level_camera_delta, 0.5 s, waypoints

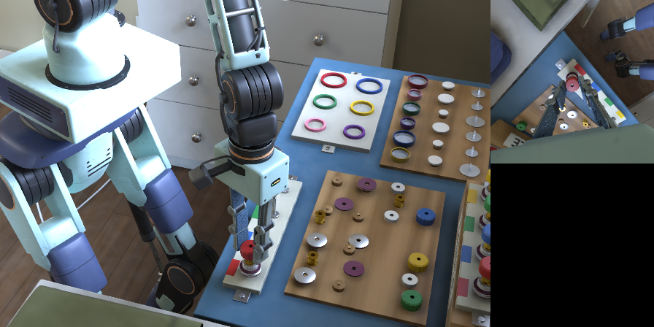R 10 798 809, 0 100 0, -71 0 70, 30. Base. Camera 873, 0 62 78, 100 0 0

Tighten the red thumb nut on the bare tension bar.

R500500500500502500515 B500500500
